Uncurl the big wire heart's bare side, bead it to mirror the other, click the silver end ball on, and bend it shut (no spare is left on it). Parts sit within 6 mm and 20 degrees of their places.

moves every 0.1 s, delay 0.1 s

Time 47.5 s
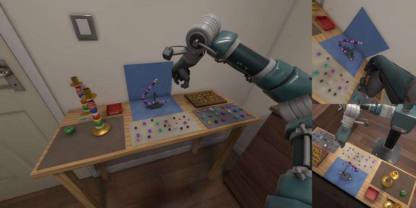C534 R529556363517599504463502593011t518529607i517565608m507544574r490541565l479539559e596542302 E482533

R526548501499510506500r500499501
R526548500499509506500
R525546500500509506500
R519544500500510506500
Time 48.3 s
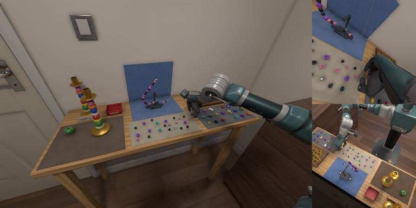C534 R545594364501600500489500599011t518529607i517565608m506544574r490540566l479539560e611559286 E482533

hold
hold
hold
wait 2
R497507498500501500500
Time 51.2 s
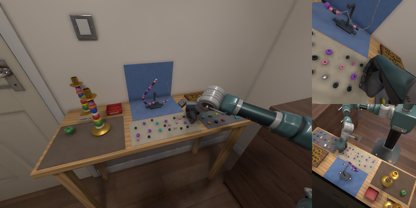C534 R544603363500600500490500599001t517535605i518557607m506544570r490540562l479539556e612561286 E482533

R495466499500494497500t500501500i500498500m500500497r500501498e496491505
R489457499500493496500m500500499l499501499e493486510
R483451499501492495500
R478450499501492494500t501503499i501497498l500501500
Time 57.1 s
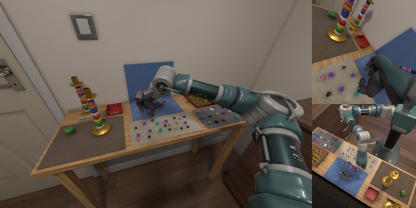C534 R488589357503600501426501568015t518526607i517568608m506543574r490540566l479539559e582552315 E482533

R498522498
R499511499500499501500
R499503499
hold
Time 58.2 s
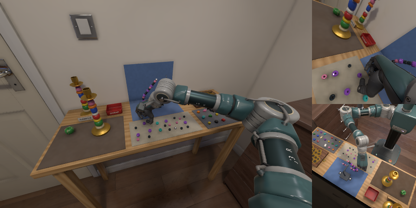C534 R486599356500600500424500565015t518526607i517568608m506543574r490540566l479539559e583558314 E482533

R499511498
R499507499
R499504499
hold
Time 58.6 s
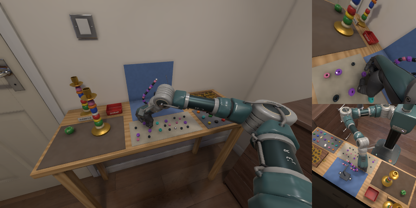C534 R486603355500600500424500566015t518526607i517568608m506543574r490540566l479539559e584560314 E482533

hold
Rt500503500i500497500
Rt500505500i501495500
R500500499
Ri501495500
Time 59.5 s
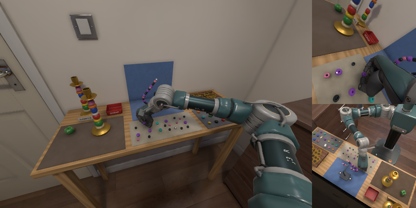C534 R486603355500600500424500566006t518531606i518560608m506543574r490540566l479539559e584560314 E482533

Rt500503498i500498498m500500497r500500497l501500497
R499494499t500505498i500496498
R500486499i501496499m500500497r500500497
R501475500501502499500m500500497r500500497l500500498
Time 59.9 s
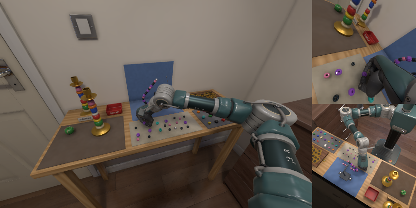C534 R486602355500600500424500566005t518532606i518560607m506543571r490540563l479539557e583560314 E482533

R503467501501504497500m500500497l500500498
R509459502502505495500t500502499m500500497r500500497l500500498
R515454504502505495500
R520452506502505495500m500500497r500501498l500501498e504476494
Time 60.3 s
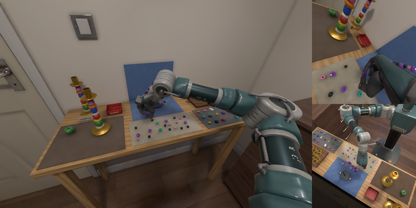C534 R489587356505600502428502570004t518533606i519560608m506543568r491540560l479539554e583554315 E482533

R522453507502505495500
R523453507502505495500
R523454507502505495500i500495497m500501499r499501499l500501499
R523453507502505495500
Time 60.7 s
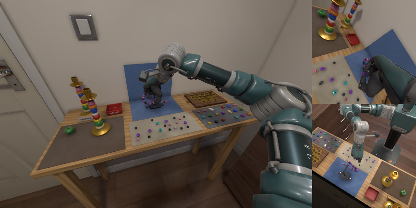C534 R499568360511599504434504575004t518533606i518560608m506543565r491541559l479540553e584545312 E482533

R523454508502505495500
R522455513502505495500
R520460521502505495500
R512472533502506495500
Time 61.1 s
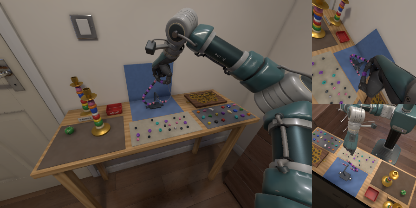C534 R509549365518598506440506579004t518533606i518560608m506544565r490541558l478541552e582538311 E482533

R506486542503506495500
R501497541503505495500
R500504533503504496500
R500508519502502497500
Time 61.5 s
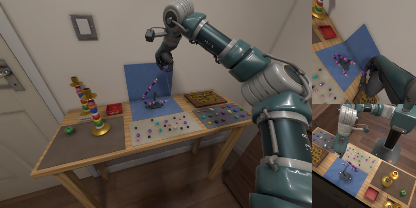C534 R512544381525597506446508584004t518533606i518560608m506544565r490541558l478541552e573533314 E482533

R501508508
R500504502
hold
hold
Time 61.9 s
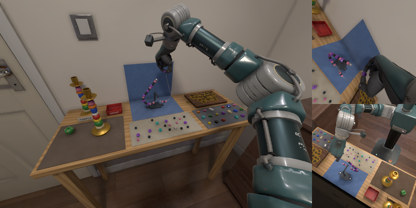C534 R512546385527596507448508585004t518533606i518560608m506544565r490541558l478541552e570533315 E482533

hold
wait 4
R501504498
R502508498
R502509499
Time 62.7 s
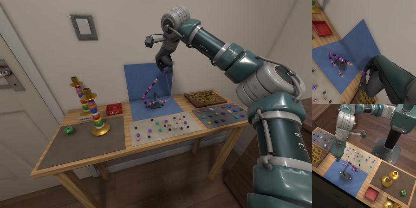C534 R513548385527596508447508585004t518533606i518560608m506544565r490541558l478541552e571534315 E482533

R502506499
R501505499
R501505499
hold
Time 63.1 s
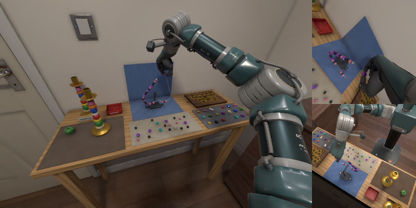C534 R513551385527596507447508585004t518533606i518560608m506544565r490541558l478541552e573536315 E482533

R500501499t500501500r500501499
hold
hold
R500501499i501496498
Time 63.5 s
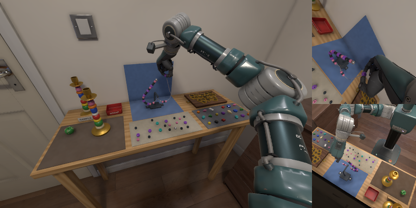C534 R514551385527596508447508585005t518532607i518560607m506544565r490542557l478541552e573536315 E482533

R500502499t500501500i500499500
R500502499t500500499i500501500
Rt500499499i500502500
R499497498t500498500i500502500
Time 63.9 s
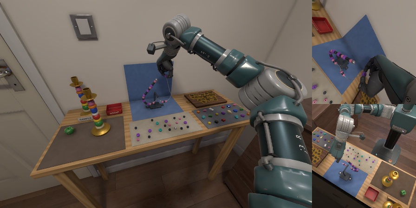C534 R514552385527596507447508585006t518532607i518561608m506544565r490542557l478541552e573537315 E482533

R498493498t500497500i500502500
R495485498t499494501i499505500m500500502r500499501l500500501
R494481496t499496500i499505500m500499505r500498503
R497485487500500500500m500500506r500497504l500498505e501491496
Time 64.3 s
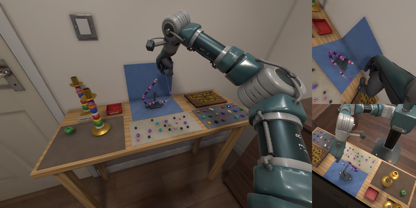C534 R513548385527596507448508585013t517527607i518565608m506544566r490542558l478541552e572535315 E482533

R504493478500502500500m500500506r500499506
R508498470501507502500m500500504l500500503
R509500465501512503500m500500503r500501503l501501503
R509500462501516504500r500500502l501500502
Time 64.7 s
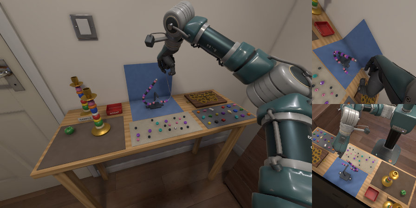C534 R515546376525597507453506588015t517526607i517567608m506544573r490540564l478540557e576533313 E482533

R509501462501518504500r500500502
R508507463501518504500m500500501l500499501
R507513466501518504500
R505521471501518504500
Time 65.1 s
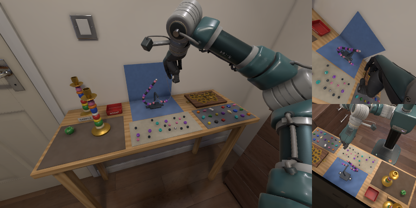C534 R518548360520598503476502597015t517526607i517567608m506544574r490540566l479539559e584534308 E482533

R502528476501518504500
R500533482501518504500
R499535486501518505500
R499536488501518505500e502509501
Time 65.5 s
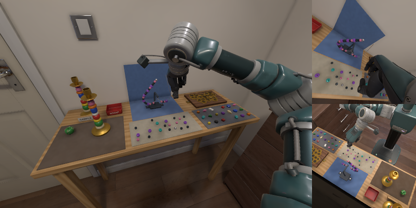C534 R519560352515599500502499600015t517526607i517568608m506544574r490540566l478539559e588538307 E482533

R499537488501518504500
R498536489501518504500e499507503
R498536489501518504500e499503502
R498536489501518504500e498500502
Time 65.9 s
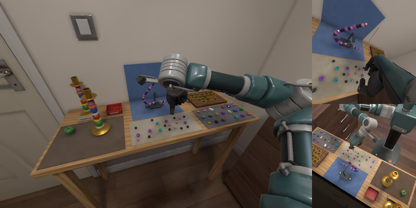C534 R519576347508600499528499596015t517526607i517568608m506544574r490540566l478539559e589541308 E482533

R498535490502517504500e496500503
R499533493501517504500e495501504
R500530496501516504500
R500523498501510503500
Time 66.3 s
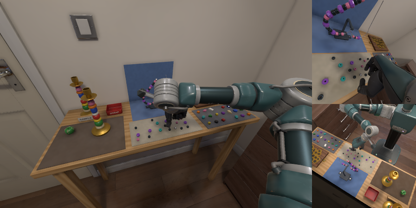C534 R518591344502600499551500586015t517526607i517568608m506544574r490540566l478539559e587541309 E482533

R499516498
R499507498
hold
hold
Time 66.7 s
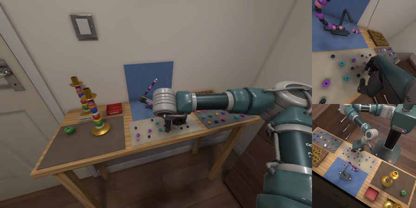C534 R518597344500600500556500583015t517526607i517567608m506544574r490540566l478539559e586544310 E482533

Rt500501499i500499499
Rt500504499i500496499m500500498r500500498l501500499
Rt500501500i500499500m499500500r500501500l501500500
R500500499t500503499i500498499m500500499r500500499l500500499
Rt500500501i500500501m500500501r500500501l500500501
Rt501500500i500498500
Rt501502499i501496499m500500498r500501498l500501498
Rt501500500i500499500m500500501r500500501l500501500
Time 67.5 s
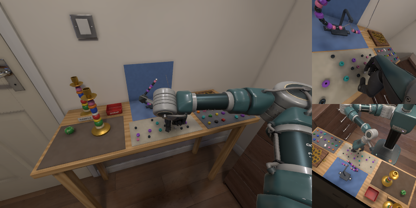C534 R518597344500600500556500583011t518529606i518565608m506543574r490540566l479539560e586544310 E482533

R499499499t500500501i500501500r500500501l500500501
Rl500500501
hold
R498503499
R495510500t500500499
R494515501
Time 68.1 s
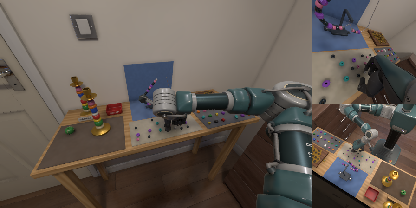C534 R518597344500600500556500583010t518529607i518565607m506543574r490540566l478540559e586544311 E482533

R497514500
R499509499
R500505498
R499502499
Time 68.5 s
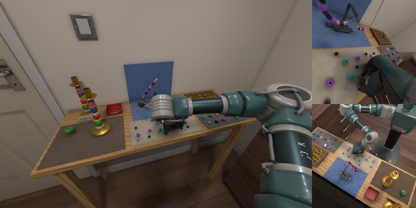C534 R517603344500600500556500583010t518529606i518565607m506543574r490540566l478540559e584546312 E482533

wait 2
R500500499
hold
Rt499505500i500495500
R501500500
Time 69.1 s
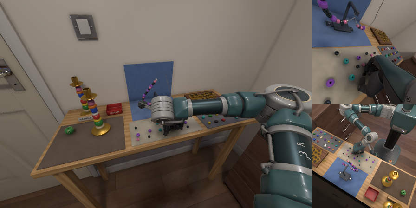C534 R517603344500600500556500583010t518529606i518565607m506543574r490540566l478540559e584546312 E482533

Rt500504500
Ri500496500
Rt500501500i500496500
Rt500501500i500496500
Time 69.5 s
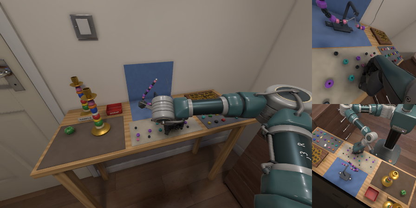C534 R517603345500600500556500583003t518534606i518560607m506543574r490540566l478540559e585546312 E482533

Rt500498500i500500501
Rt500501499i500499499m500500499r500500499
R500498499t501503498i501498498m500500497r500500497l501500497
R500492499t501503499
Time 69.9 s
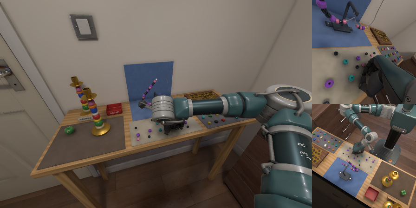C534 R517603345500600500556500583002t517534606i518558607m506543574r490540566l478540559e585546312 E482533

R499482499500497499500t500503499i500497499m500500497r500500497
R499473500499492498500m500500497r500500497l500500498
R499465502499488497500m500500497r500500497l500500498
R500457505499484496500i500497499m500500497r500500497l500500498
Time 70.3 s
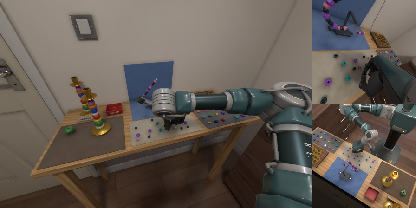C534 R517595345502600499550500587001t517535606i518558607m506543570r490540562l479540556e586544311 E482533

R500453507499482495500m500500497r500500497l500501498
R500452509498481495500i501496499m500500497r500501498l500501498e506483490
R500453510498481495500
R501453510499481495500t501503499m500501498r500501499l500501499
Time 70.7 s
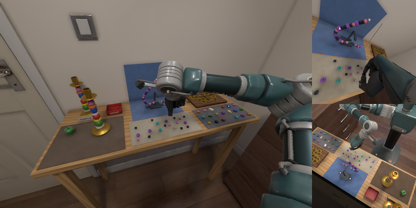C534 R518576348509600498526500597001t517535606i519557607m506543566r490541559l478541553e588538307 E482533

R501453510499481496500
R501452511499481496500
R499455514499481495500t500504498r499501499
R497459519499481495500
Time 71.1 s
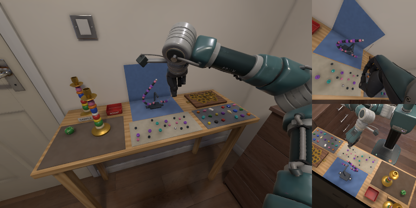C534 R519556354515599500498501600001t518535606i519557608m506544565r490541558l478541552e588533305 E482533

R494467528499481495500
R491478537499481495500e482492508
R489489542499481495500
R488496544499481495500
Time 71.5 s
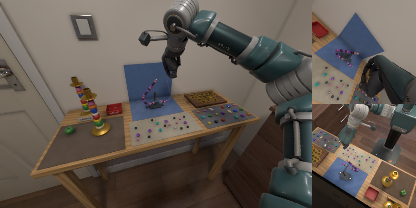C534 R516544367522598503471504596001t517535606i519557608m506544565r490542557l478541552e582528307 E482533

R489502541499483496500
R491505534499485497500
R495507522500489498500
R498508511
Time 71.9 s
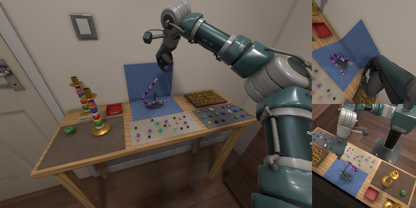C534 R512545383526596506450508586001t517535606i519557608m506544565r490542557l478541552e572528312 E482533

R500506503
hold
hold
hold
hold
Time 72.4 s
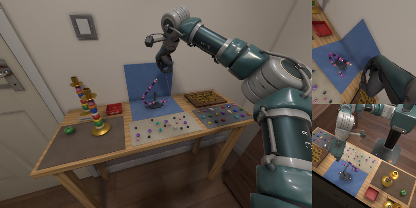C534 R512547385526596507448508585001t517535606i519557608m506544565r490542557l478541552e571530313 E482533

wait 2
R500503499500499499500
R501506499
R501506500
R501505499
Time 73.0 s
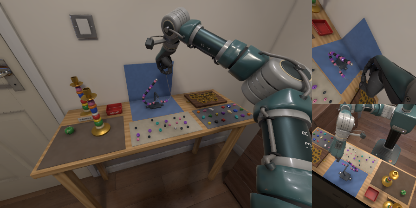C534 R513549385527596507447508585001t517535606i519557608m506544565r490542557l478541552e572530313 E482533

R501505499
R501504499
R500502499
hold
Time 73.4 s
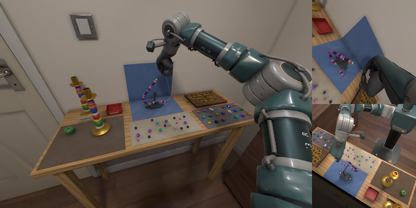C534 R513551385527596507447508585001t517535606i519557608m506544565r490542557l478541552e573531313 E482533

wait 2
R500501499t500502500i500498499
R500502499t500500501i500499500
R500502499t500499500i500501500
Rt500498500i500502500
